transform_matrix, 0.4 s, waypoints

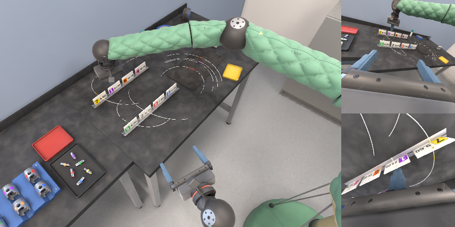R 1056 -479 55, 12 -12 -99, 76 65 1, 0. L 690 -96 156, 56 -80 -21, -81 -59 7, 110. Camera 675 193 826, 9 -56 -82, -99 -14 -1
right matrix: -0.643 0.757 0.115 1.056 0.747 0.653 -0.125 -0.479 -0.170 0.006 -0.985 0.055; gripper: 0.000
left matrix: 0.185 -0.805 0.563 0.690 -0.129 -0.588 -0.798 -0.096 0.974 0.075 -0.213 0.156; gripper: 0.110

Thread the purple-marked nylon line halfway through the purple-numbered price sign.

right matrix: -0.643 0.757 0.114 1.056 0.747 0.653 -0.123 -0.479 -0.168 0.006 -0.986 0.055; gripper: 0.015
left matrix: 0.185 -0.805 0.564 0.690 -0.129 -0.588 -0.798 -0.096 0.974 0.075 -0.213 0.156
